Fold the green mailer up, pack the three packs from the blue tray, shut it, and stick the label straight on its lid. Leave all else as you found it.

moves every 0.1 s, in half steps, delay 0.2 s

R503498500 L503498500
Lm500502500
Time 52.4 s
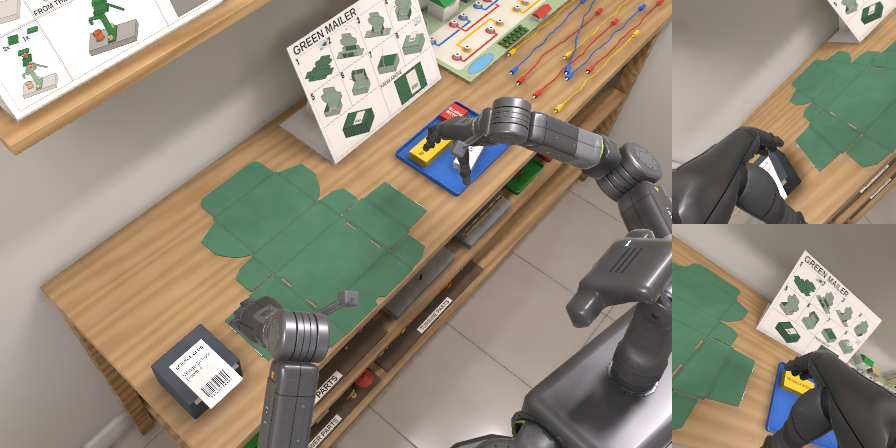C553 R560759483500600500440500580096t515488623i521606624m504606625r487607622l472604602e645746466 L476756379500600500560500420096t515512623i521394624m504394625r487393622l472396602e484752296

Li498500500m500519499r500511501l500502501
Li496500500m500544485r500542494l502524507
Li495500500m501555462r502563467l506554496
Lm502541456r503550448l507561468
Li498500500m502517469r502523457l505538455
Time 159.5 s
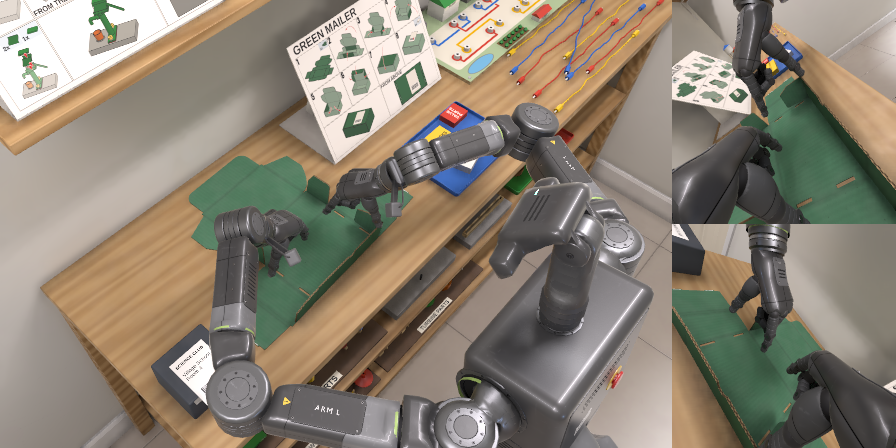C553 R509777461497600502402496518068t514490624i515603624m506543574r491540566l479539560e601747494 L478783441500600500447500415061t515505625i515404625m506457574r490460566l478461560e466740345

R469502494500460500500 L513482456494458499500t500497500e498468450
R469504497500458500500 L514484457494458499500t500499500i500503500
R471508496500458500500 L513482459494458499500t500494501i500508501m500500498r500500499l501500499
R473514496500460500500 L513482459494458499500t500499500i500501500m500500499r499500500l501500500
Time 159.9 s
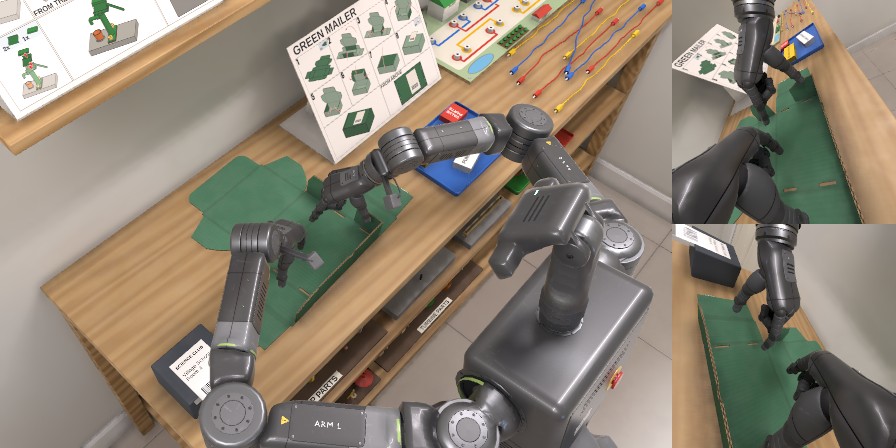C553 R501778460497600501401497488069t514490624i515603624m506543574r491540566l479539560e598748493 L481780431500600497475497403054t515501625i515408625m506456574r490460566l478461560e466734334

R480520498502460499500 L513482456494458499500t500499500i500497500m500500501
R489526499502460499500 L514484457494458499500t500501499m500500501
R497530500499458498500 L514484457493458501500
R502532499499458498500 L513482459493458501500
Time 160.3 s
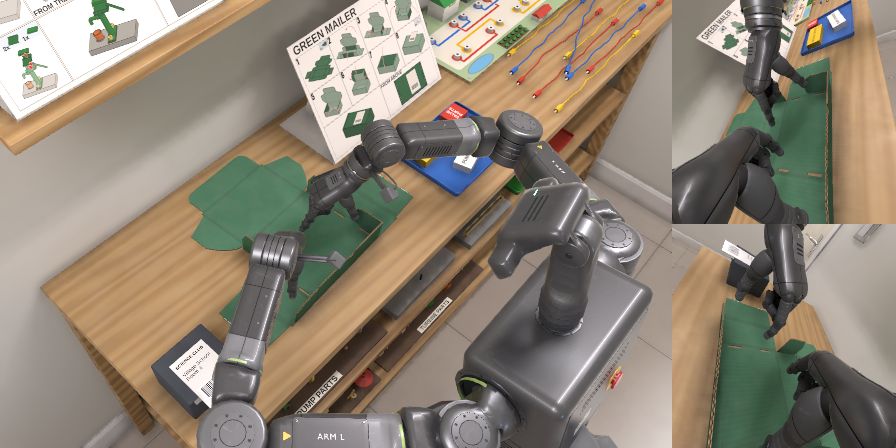C553 R498781459498600500407498465069t514490624i515603624m506543574r491540566l479539560e593751492 L483777424502600494500494400053t515500625i515407626m506457574r490460566l479461559e466730326

R503532500500458500500 L513482459494458499500e508472475
R502532499502460499500 L514482457494458499500e508476478
R502532499502460499500 L514482457496458501500e509476485
R502534499502458499500 L514484457493458501500e504484486
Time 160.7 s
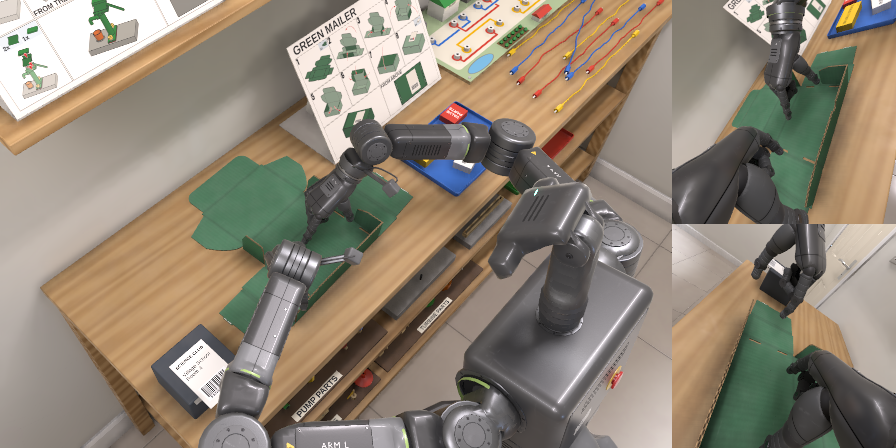C553 R497788459498600500420498440069t514490624i515603624m506543574r491540566l479539560e591755490 L485774416504600491528491404053t515500624i515407626m506456574r490460566l479461559e468725320

R503534500500468500500 L510488468496468501500
R501534502 L506492485497482500500
R501530502500496500500 L505496496
R502528499e500508497
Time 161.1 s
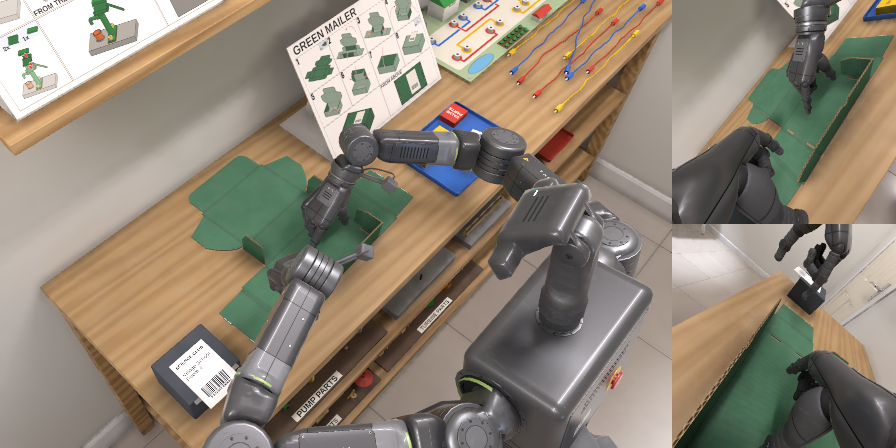C553 R497795459499600500434499425069t514490624i515603624m506543574r491540566l479539560e587759487 L487772409506599490548488413053t515500624i515407626m506456574r490460566l479461559e469723318

R503528500
R504536502
R504540502t501502501i501501500
hold
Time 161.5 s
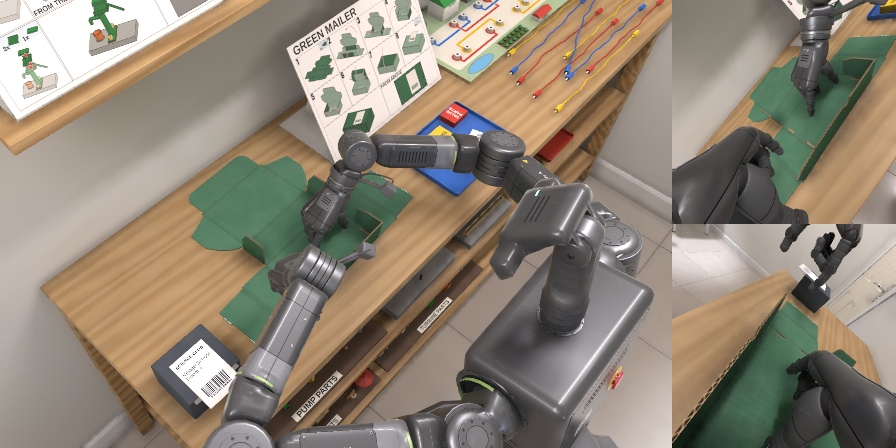C553 R497797459498600500434499424071t514487623i514603625m506543574r491540566l479539560e587760487 L487771409506599490548488413053t515500624i515407626m506456574r490460566l479461559e469722318

Rt502504502
hold
R505540503t502505502
Rt502506502
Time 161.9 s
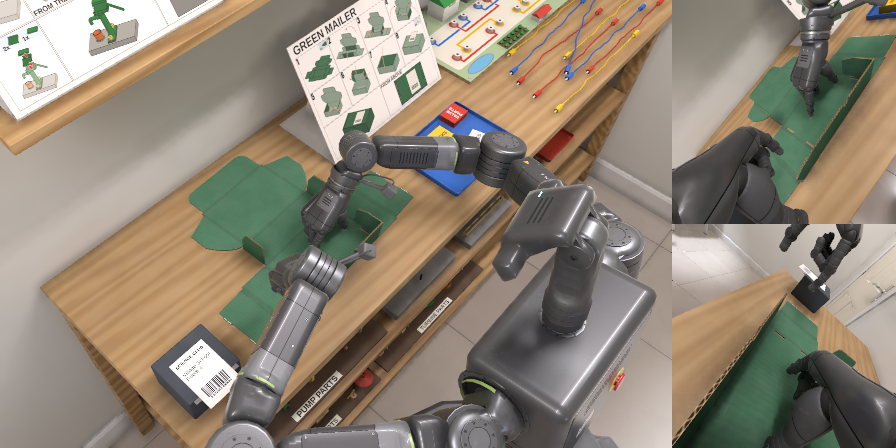C553 R497797459498600500434499425071t514487622i515603625m506543574r491540566l479539560e587760487 L487771409506599490548488413053t515500624i515407626m506456574r490460566l479461559e469723319

Rt502507502i501502499
L497498503
Rt503508502i502502499 L497498505
Rt503509503
Ri502503499 L498498504
Rt503510503
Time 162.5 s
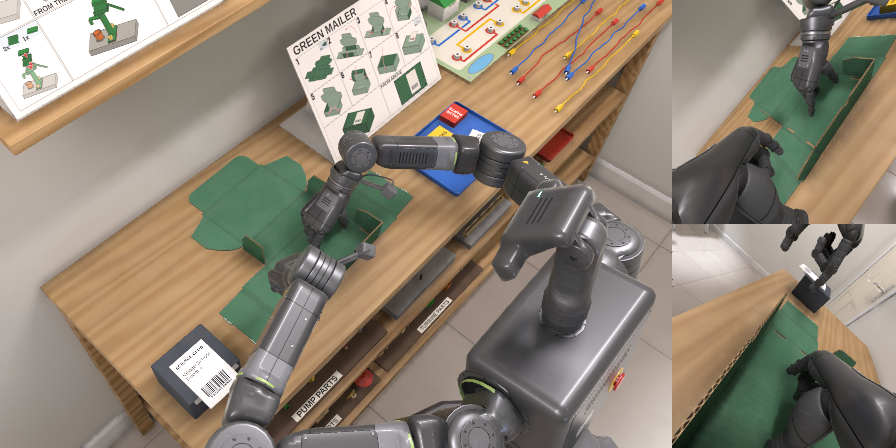C553 R497797459498600500434499424071t515487623i515603625m506543574r491540566l479539560e587760487 L487771409506599490548488413053t515500624i515407626m506456574r490460566l479461559e469723319

Rt503510503
Rt503511503i502504499
Lt500502500i500497500
Rt503512503 Lt500506500i500493499
Ri501502499 Lt500510500i500490499
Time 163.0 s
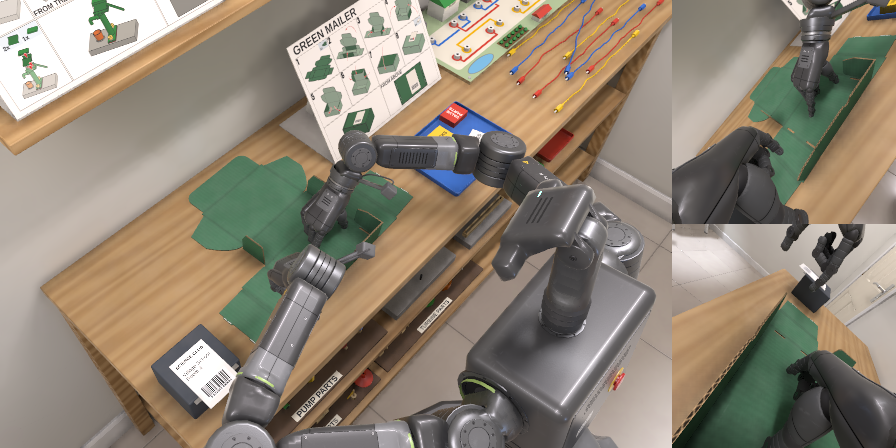C553 R497797459498600501434499425071t515487623i515604624m506543574r491540566l479539560e587760487 L487771409506599490548488413053t515500624i515407626m506456574r490460566l479461559e469723319

Lt500510499i500491499
Rt503512503
Ri501500500
hold
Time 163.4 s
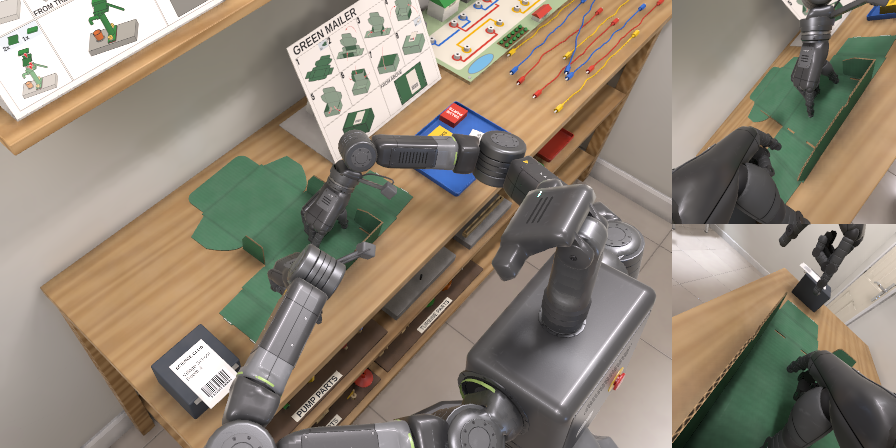C553 R497797459499600501434500425071t515488623i516606623m506543574r491540566l479539560e587760487 L487771409506599490548488413071t515512623i515396624m506456574r490460566l479461559e469723319

Ri501499501
Rt503511503
hold
Rt503510502i501499500
Rt503509502
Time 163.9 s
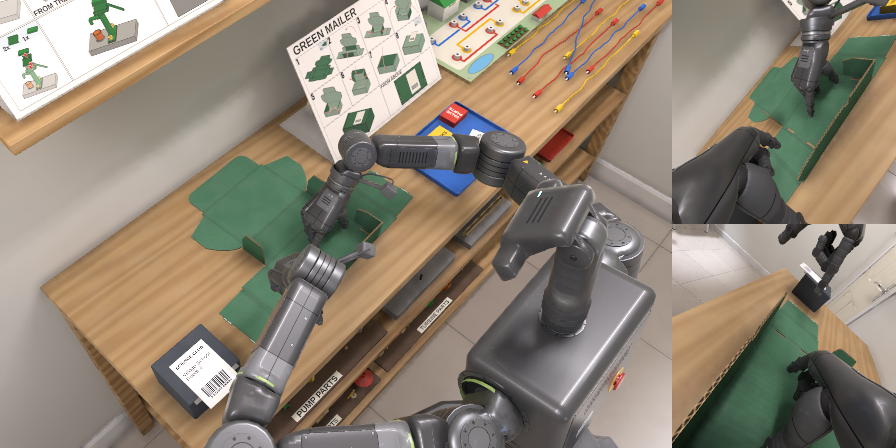C553 R497797459499600501434500425071t515488623i515605624m506543574r491540566l479539560e587760487 L487771409506599490548488413072t515512623i515395624m506456574r490460566l479461559e469723319

Ri500498501
Rt502508502 L503500497
Rt502508502 L526502469
L550508441
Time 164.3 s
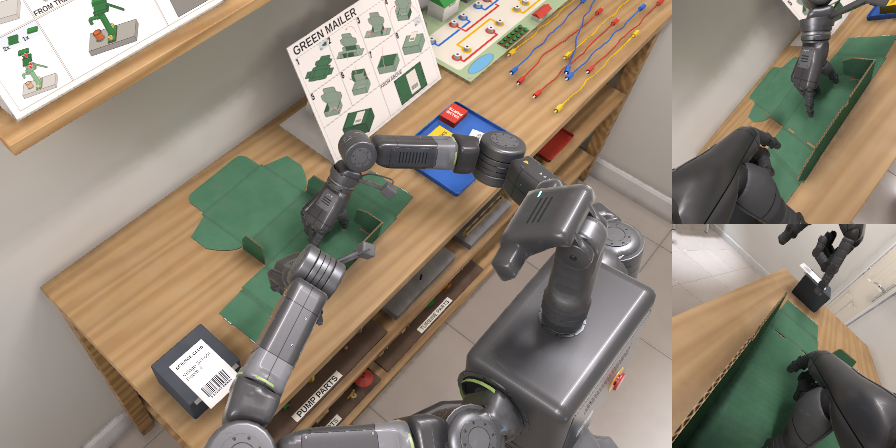C553 R497797459498600501435499424072t515487623i515605624m506543574r491540566l479539560e587760487 L487771409506599490548488413072t515512623i515395624m506456574r490460566l479461559e469723319

Rt502507502i501498501 L552536437
L539566456
Ri501497501 L519596479e496534488
L505600493
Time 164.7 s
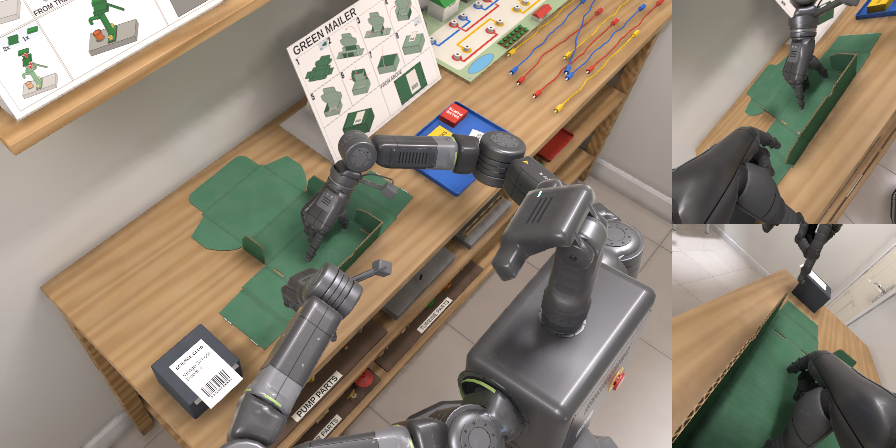C553 R497797459498600501435499424072t514487622i515604624m506543574r491540566l479539560e587760487 L495775399505599490548489413072t515512623i515395624m506456574r490460566l479461559e470726311

Rt503507502 L488568504
L475528510t500499500
L461500519503500497500
L458496524506500495500t500497501i500503501
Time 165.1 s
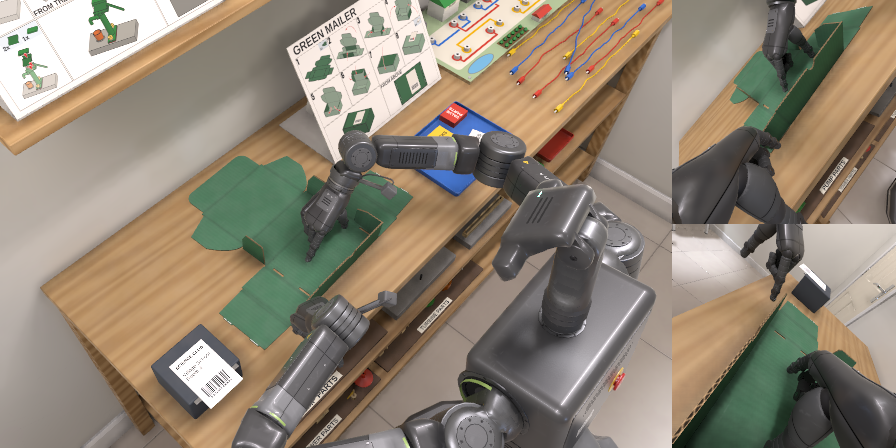C553 R497797459498600500435499424072t515486622i515604624m506543574r491540566l479539560e587760487 L495791398506599490548488413071t515512623i515395624m506456574r490460566l479461560e469732311

Ri502497501 L460498533511496494500
L467498539513492494500t500495501i500505501
L477498542514486491500i500503501
Ri502495501 L486496543515482490500i500504500
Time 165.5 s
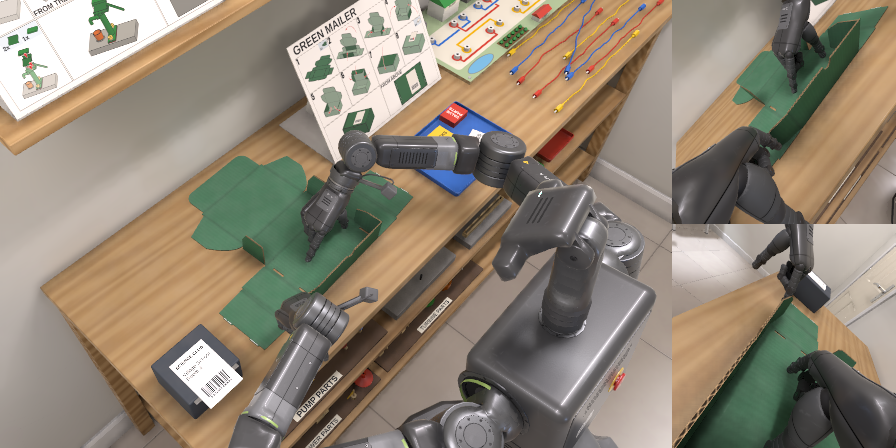C553 R497797459498600500435499424072t515486622i515604624m506543574r491540566l479539560e587760487 L489791402509599494549491413067t515509624i515399625m506456574r490460566l479461560e469733310

L493494542515480490500t500498500i500502500
Ri501493502 L497492538514478491500t500490502i500508501m500500498r500499498l500500499
Ri501491503 L501490536509478492500t500478502i501520501m500500497r500500497l500500497
Ri501489503 L502490534506478495500t500476501i501522500m500500497e494488533
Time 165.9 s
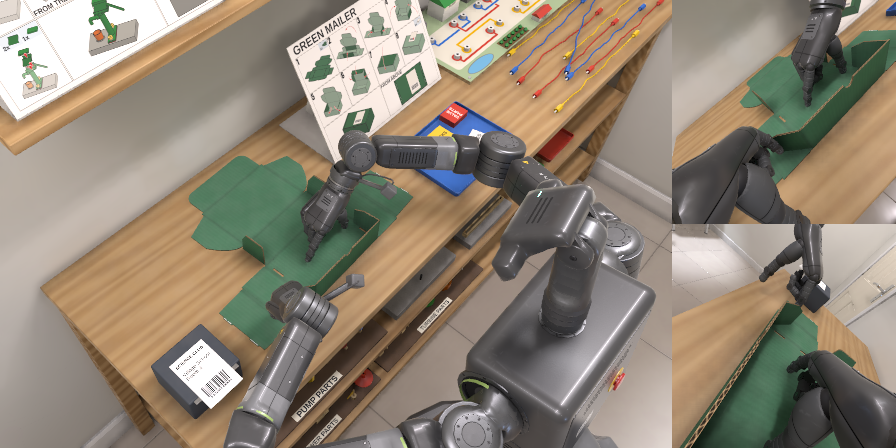C553 R497797459498600500434499424073t515486622i515605624m506543574r491540566l479539560e587760487 L486789411516599507560496420057t515503625i515407626m506456574r490460566l479461559e468735313

Ri501488503 L505492532503480497500t501472498i502526497m500500497r500500497l501500497e494486541
Ri501487503 L507492531502480499500t501476496i502521495m500500497
Ri501486504 L507492528498480501500t501491498i501506498m500500499r500500499l501500500
L506492526497480503500t500501499i499496500m500500502r500500502l500500502
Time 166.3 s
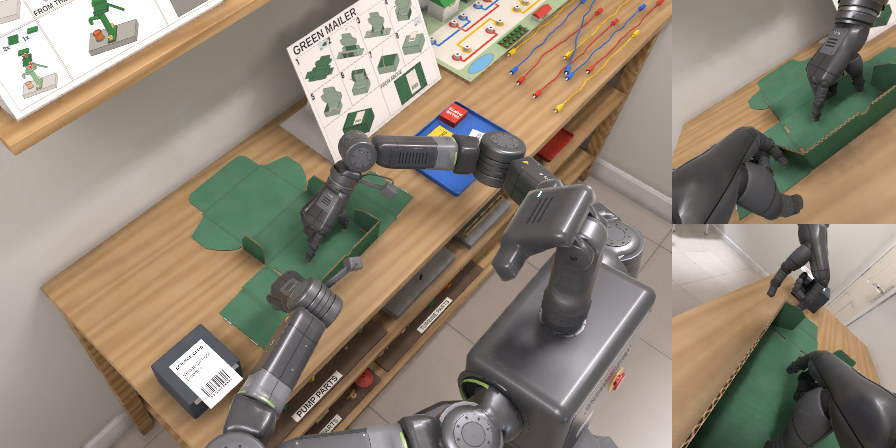C553 R497797459498600500435498424073t515485622i515604624m506543574r491540566l479539560e587760487 L487788417517598512571497430008t516471625i517439624m506456570r490460562l479460556e467733321

L506492526494480505500t499515501i498483502m500499503l500501503
L506494523492478506500t499507501i498491502m500500502r500500502
L506498523491478508500t499509500i498488501m500500502r500500502l500500502
L505500522491480508500t500502500i499494501m500500502r500500502
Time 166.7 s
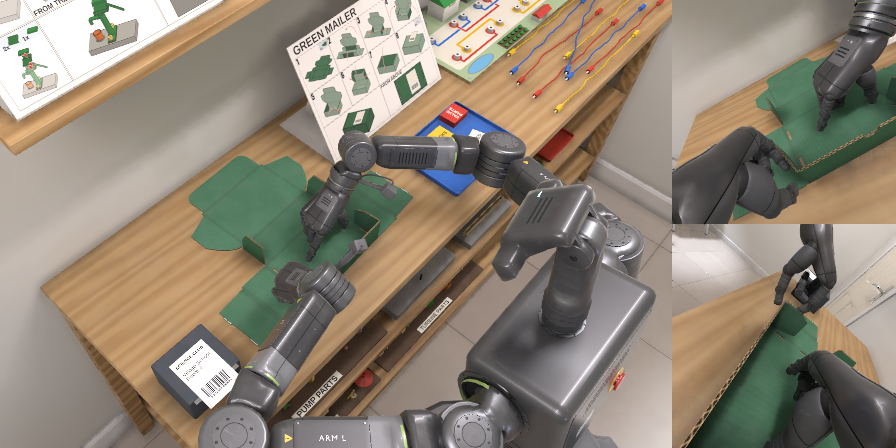C553 R497797459498600500435498424072t515485622i515602625m506543574r491540566l479539560e587760487 L488786421513598512579497439018t515476624i516431625m506456572r490460564l479461558e466730331

Ri502489503 L502502522492482506500t500507500i500490500m500500502
L504502520492484509500t500502500i500497500
Rt502509502i501490502 L506502521491492518500t500503500i501496499
Ri501490502 L511500520490502523500t500499500i501502500
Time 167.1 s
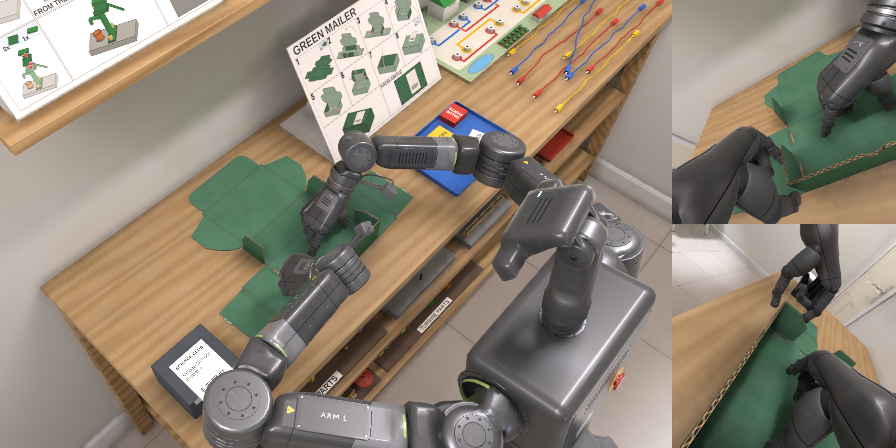C553 R497797459498600500435498424072t515485622i515602625m506543574r491540566l479539560e587760487 L489786424507599508587498450028t515482624i514421626m506456574r490460566l478461559e467728342

Ri501491502 L510500515492520519500t500495500i501503500e508486529
Ri501492502 L509502514498532510500t501488498i501511499m500500498r500499498l501500498e501490494
L511502514500528503500t502476494i502523495m500500497r500500497e498498491
Ri502493502 L515500516501516502500t504465488i504533489m500500497r500500497l501500497e500498503
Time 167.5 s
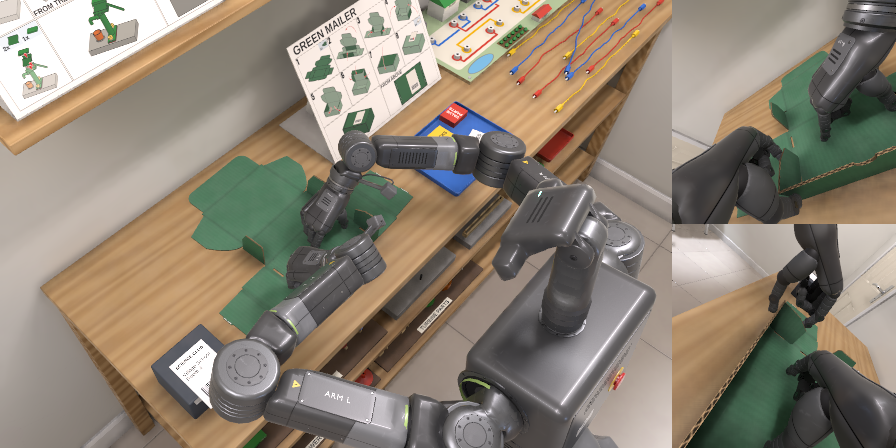C553 R497797459498600500435499424071t515486622i515601625m506543574r491540566l479539560e587760487 L490787427495600503584506446027t515481624i515423625m506456574r490460566l478461559e468726348

L518500519i504527490m500500497r500500497
Ri502494502 L515496521503502500500t507466486i503518493m500500497r500500497l501500498
L514496520i501508498m500500497r500500497l501500498
Ri503495502 L515496519503502500500t510470487i501509497m500500497r500500497l500500498
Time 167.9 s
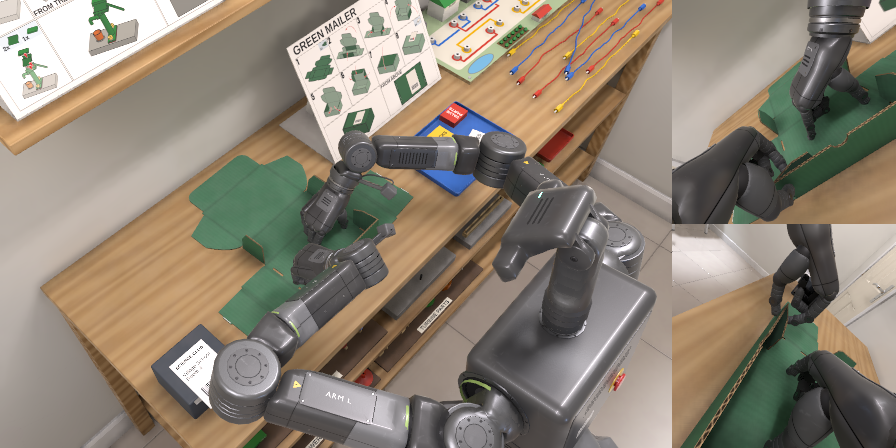C553 R497797459498600500434499425071t515486622i514601625m506543574r491540566l479539560e587760487 L493787429494600503578506437000t510466621i518449619m506456569r490460562l479461556e469726350

L515498519t511473489i502511496m500500497l500500498
L513498516t511478492i502510496m500500497r500499497l500500498
Ri503495502 L511500514503500500500t511483494i501507497m500500497l500499498
L510500515t511488497i500504499m500500497
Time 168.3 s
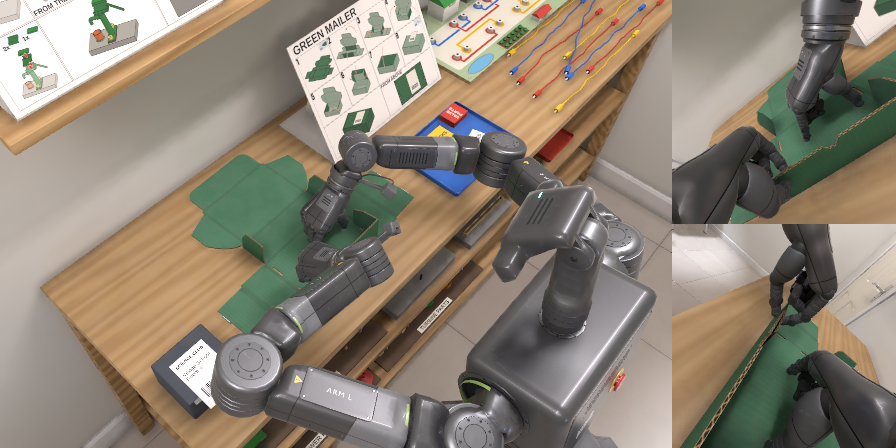C553 R497797459498600500434499425071t515486622i514602625m506543574r491540566l479539560e587760487 L495787429494600504577507437000t510462621i517446622m506456566r490460559l479461554e469726352

Ri503495502 L507500512t508493499i500501500m500499498r500499499l500499499
Ri503495502 Lt506496499i500499500l500499499
Ri503495502 Lt503499500i499497501r499499499
Lt501501500i499496501r499498499
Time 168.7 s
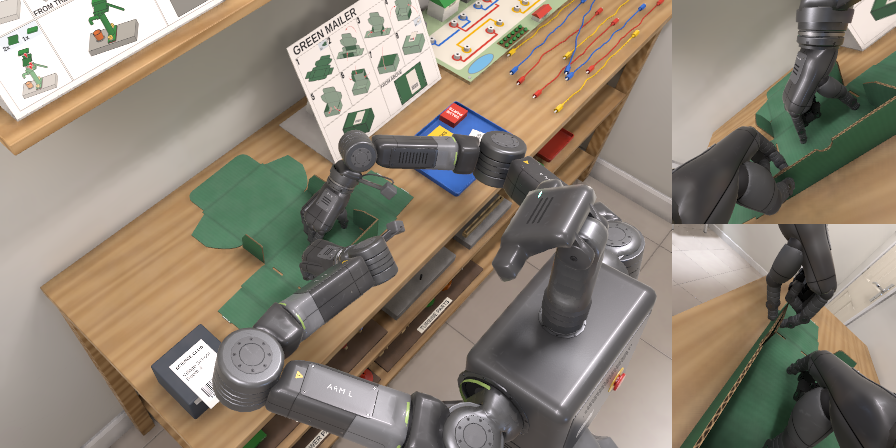C553 R497797459498600501434499425071t515487622i515603624m506543574r491540566l479539560e587759487 L497787431493600505577508437000t516462623i516442623m507455563r490459557l478459552e469726353

Ri503495502 L498500504500500500500i500498500m500500501r500499500
Lt500499500i500501500
L490502500499500498500m500500501
Rt501506501 L479500496t500501500i500499500m500500499r500501500
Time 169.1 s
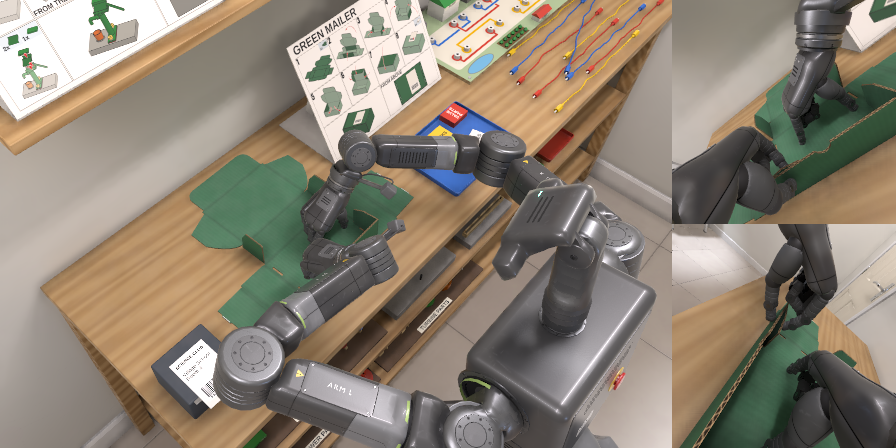C553 R497797459498600501434499425071t515488623i515604624m506543574r491540566l479539560e587759487 L497787431493600505577508437003t517464623i516438624m507455563r490458556l478459551e469726353

L474500493497500497500
L477500490t499497499i500501500
L485492494t499496499i500501500
L493482495t499498499i500498500
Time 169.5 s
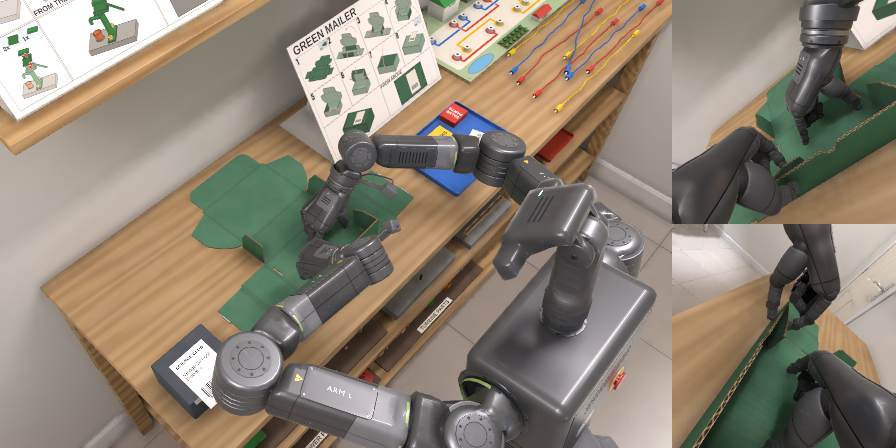C553 R497797459498600501434500425071t515488622i515604624m506543574r491540566l479539560e587759487 L493787430495600504577506437009t518470624i516437624m507455563r490459556l478459551e469726349

L499456498t498508499i500489500m500499503r500501502l501502502
L502438499t498515499i500481500m500501504r500501506l501502505e506460488
L502448499t498518500i500481500m500500506l500500504e505468491
L500478500t499509500i500493500m500500506l500500503
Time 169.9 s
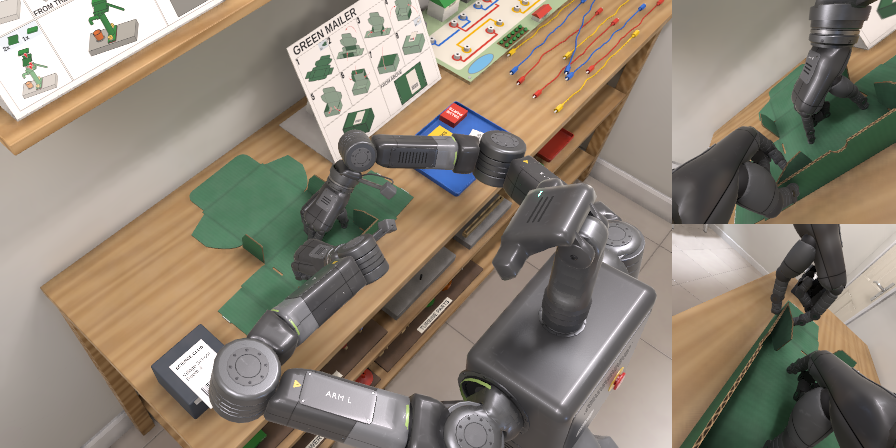C553 R497797459498600501434500425071t515487622i515604624m506543574r491540566l479539560e587759487 L493779429495600504577507437021t516477624i515427625m507455565r490460559l479461553e469722347

Lt500502501i500502501m500500506r500500502l500500502
Lm500501505r500500502
Lr500500502l500500502
Lt500499500r500500502
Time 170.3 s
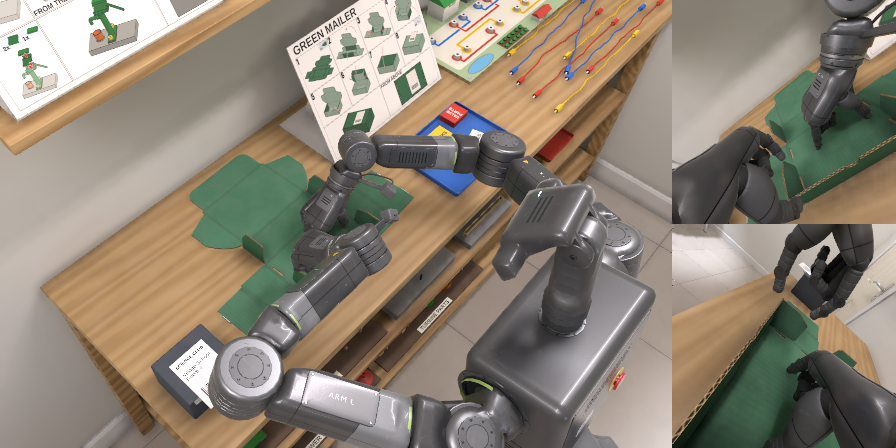C553 R497797459498600501434500425071t515487622i515604624m506543574r491540566l479539560e587759487 L493777429495600504577507437032t515486624i515421626m507456572r490460563l478461557e469721347

Lr500500502l500500502
L500502500
Ll501500501
hold
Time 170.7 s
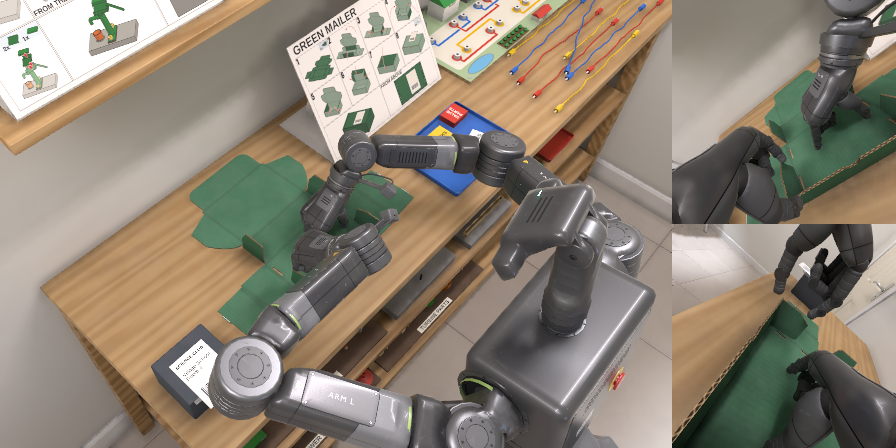C553 R497797459498600501434500425071t515487622i515604624m506543574r491540566l479539560e587759487 L493777429495600504577507437031t515484624i515422626m507456574r490460566l478461559e469721347

hold
L498500501
Lt500503500i499496500
Lt500511501i499487501
Lt500521500i500479499
L498500501t500523499i500479498
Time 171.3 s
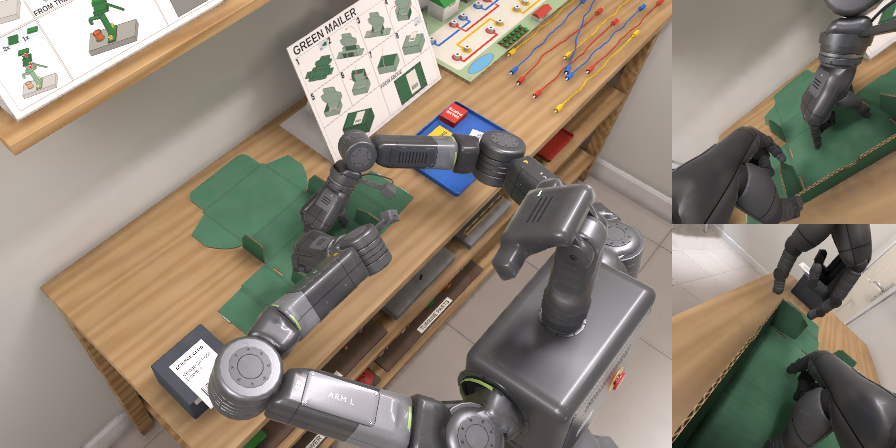C553 R497797459498600501434500425071t515487622i515604624m506543574r491540566l479539560e587759487 L493777429495600504577507437037t515488625i515416626m507456574r490460566l479461559e469721347

Lt501517497i501486497
Lt500509498
hold
hold
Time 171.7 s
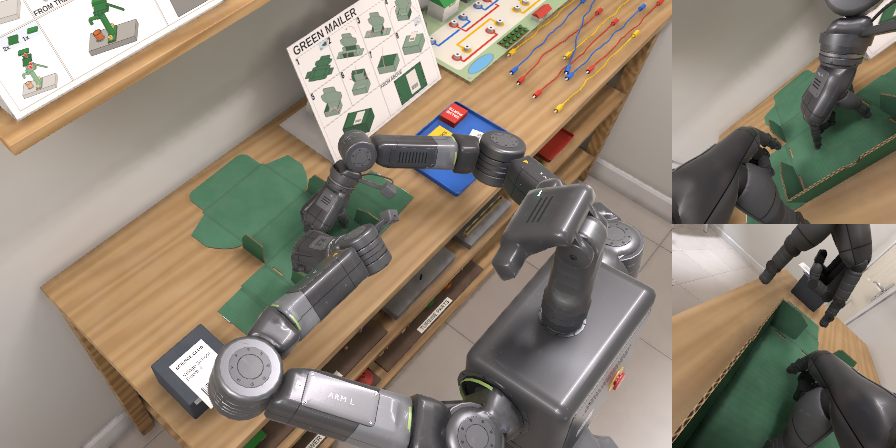C553 R497797459498600501434500425071t515487622i515604624m506543574r491540566l479539560e587759487 L493777429495600504577507437071t515511623i515395624m507456574r490460566l479461559e469721347

Rt502506501
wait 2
L497500500500502500500t500496501i499502501
L487506493500516500500t500489502i499513502
L473512486500530500500t500485501i500518498
L462516479500538500500t500487498
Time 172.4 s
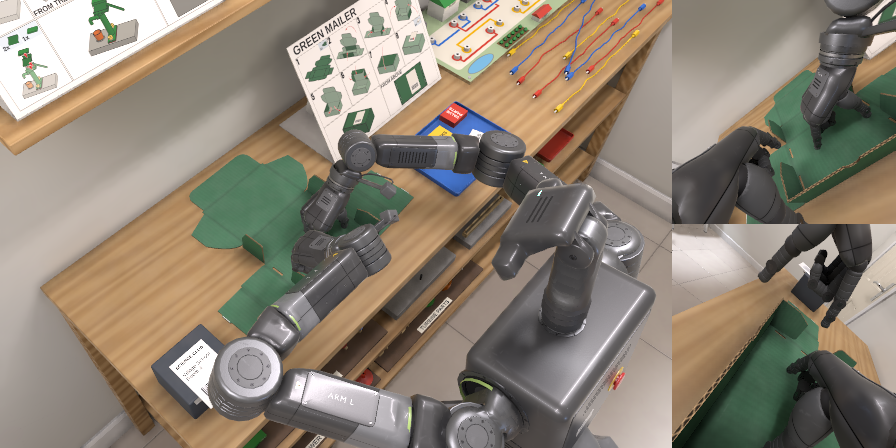C553 R497797459498600501434500425071t515487622i515604624m506543574r491540566l479539560e587759487 L492778428495600504573506432061t515505624i515403626m507456574r490460566l479461559e469721345

Rt502507501 L461516477500540500500t500490493i500510489
L462518479500542500500t500489486i501510485
L464516481502540499500t501490485i501509487
Rt502508502 L464516481502540499500t500495491i500503493e503516431
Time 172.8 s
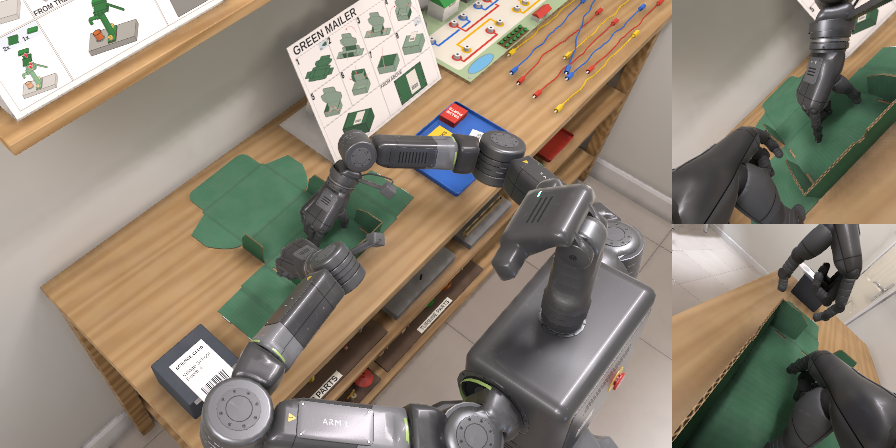C553 R497797459498600501434500425071t515487622i515604624m506543574r491540566l479539560e587759487 L486780424496600505555507417038t515491618i515419614m507456574r490460566l479461559e467727330

L464516481500540500500t500499497i500499500
L464516481500542500500t500495498i500503499m500500499r500500499l500500499
L464516481500542500500t500498498i500501500m500500501r499500500l500501500
Ri502495501 L462516479502540499500t500498499i500501499m499500500
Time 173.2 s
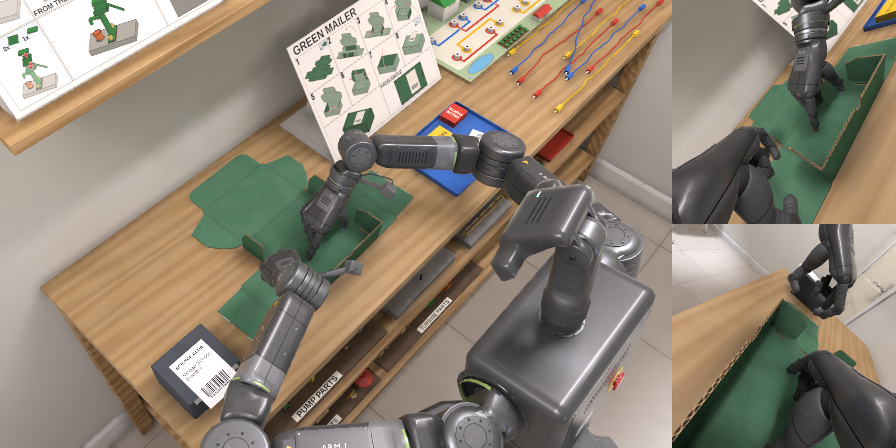C553 R497797459498600501434499425072t515486622i515603625m506543574r491540566l479539560e587760487 L478784420498600507527507404028t516483608i516424608m507456573r490460565l479461559e467730318

L462516479501540502500t501500499i500499500m500500501r500500501l500500501
L464516481501542502500
L465516482501542502500
Rt503508502i503498501 L464516481500540500500
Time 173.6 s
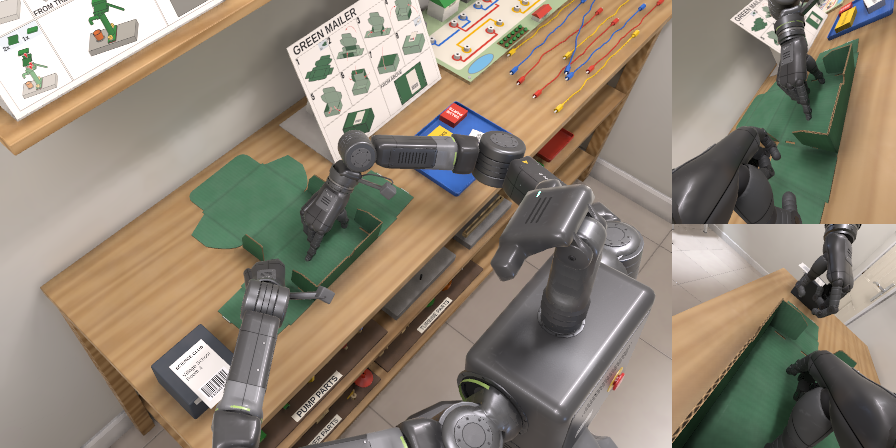C553 R497797459498600500434499425072t515486622i515602625m506543574r491540566l479539560e587760487 L472787416500600508504508400028t516483607i516424607m506456574r490460566l479461560e469734311

Ri503499500 L464516481500542500500
Ri503499500 L465516482500542500500e498516504
Ri503500500 L466518484500542500500e496516511
L466520484500542500500e495516517
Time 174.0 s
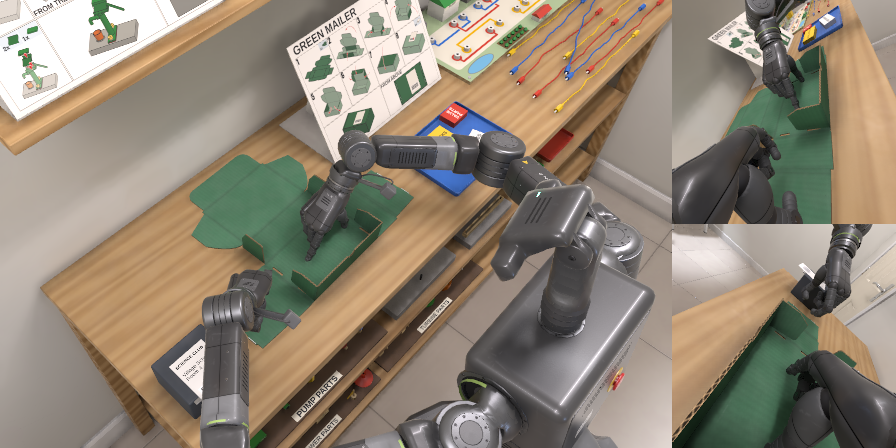C553 R497797459498600501434499425072t515486622i515602625m506543574r491540566l479539560e587760487 L465790412502600508477508403028t517483606i516424607m507456574r490460566l479461560e469738310

Ri502501499 L470524486500542500500
Ri502502499 L478530489503542500500
L488536494501538502500
Ri503503499 L494526499501526502500
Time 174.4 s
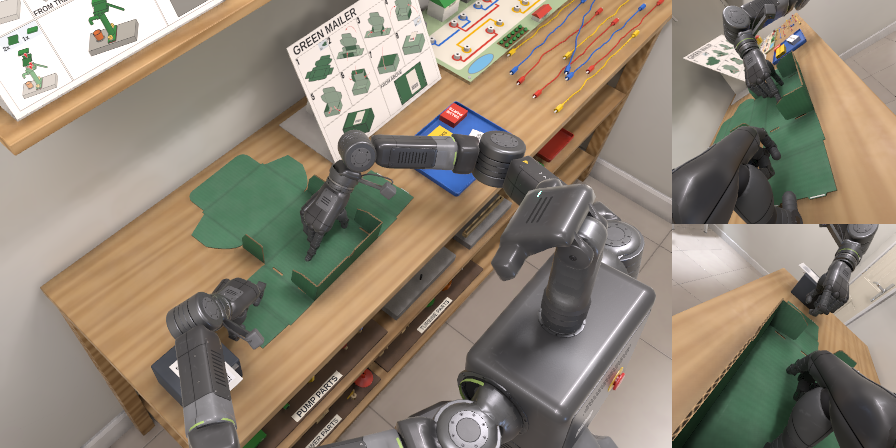C553 R497797459498600501434499425072t515486622i515603624m506543574r491540566l479539560e587759487 L459795408505600508448509415028t517483606i516424607m507456574r490460566l479461560e467742314

hold
Ri503504498
hold
Ri502505498
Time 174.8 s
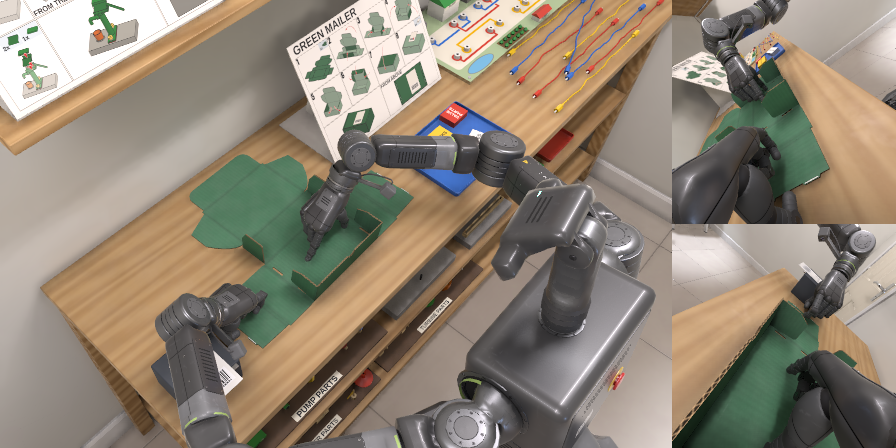C553 R497797459498600501434500425072t516487622i515604624m506543574r491540566l479539560e587759487 L458798408505600508441509420028t517483606i516424607m507456574r490460566l479461560e467744317

hold
Ri502505498
L501506502
L503518503
Ri503506497 L503524503
L504518505
Ri502506497 L505510506
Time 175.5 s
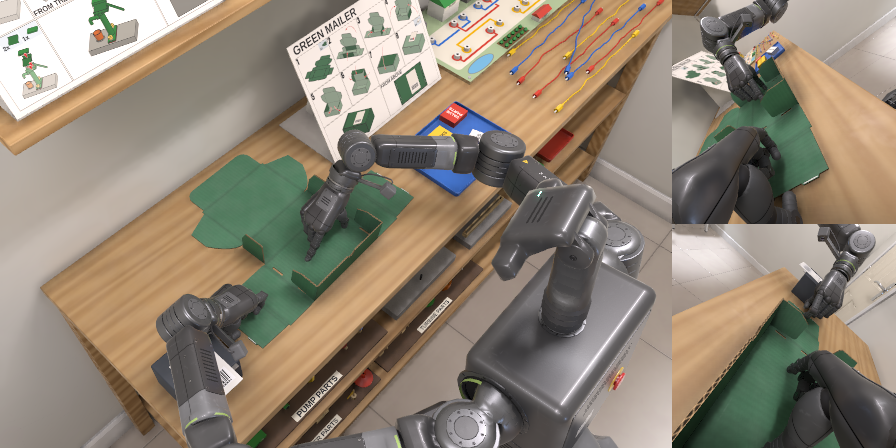C553 R497797459499600501434500425072t515487622i515605624m506543574r491540566l479539560e587759487 L458800408505600508441509420028t517483606i516424607m507456574r490460566l479461560e467745317

L508504509
L510504512t499501500
L509504514499500498500
Ri503507497 L507504512
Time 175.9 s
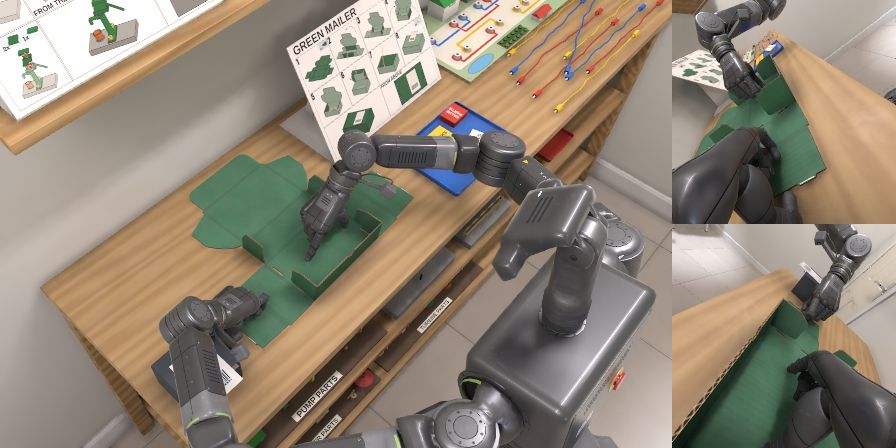C553 R497797459499600501434500425072t515487622i515605624m506543574r491540566l479539560e587759487 L459801409504600508441509419028t516483606i516424607m507456574r490460566l479461560e467745318

L505502509
hold
Ri503507497
Ri503507497 Lt500499500
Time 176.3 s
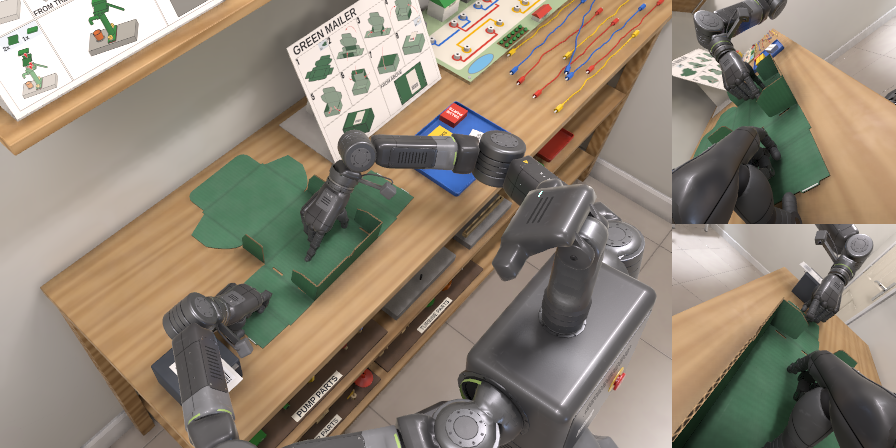C553 R497797459499600501434500425072t515487622i515605624m506543574r491540566l479539560e587759487 L460801410505600507442509419029t516484607i516424607m507456574r490460566l479461560e467745318

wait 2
Ri503508496 L505504506t500498499
L505502506
L506498508
L506492508
Rt503507501 L508484509t500497499e498488504
Ri502507497 L509476511
L511470514
Rt503507502i502506497 L514468517t500496498
